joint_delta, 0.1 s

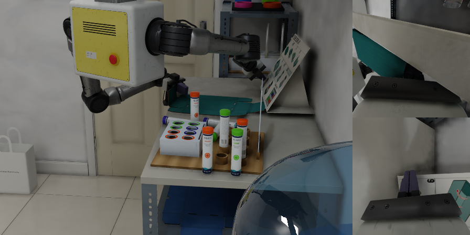R joints 78 17 -102 53 37 -51 17, 788 -194 918, 73 -22 -64, 44 -57 70, 0. L joints 16 14 -26 97 96 -77 108, 424 1 906, -20 -97 -17, 98 -21 1, 0. Torso joints 360. Base. Camera -1293 -1208 1528, 76 56 -34, 59 -81 0

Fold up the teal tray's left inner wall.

R496490504465510521480505 L499500499502498502502500 B500500500
